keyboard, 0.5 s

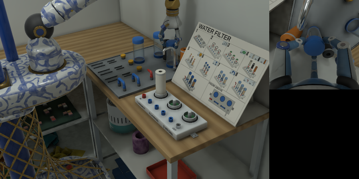R 147 651 1487, -1 100 1, -46 -1 89, 54, tips 0 -35 146, 30 17 147, -31 18 147. Base. Camera 782, -3 52 85, 100 6 0

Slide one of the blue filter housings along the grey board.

> a45 r12 s5 x16 thumb 0 3 -1 index -4 -2 -2 middle 4 -2 -2
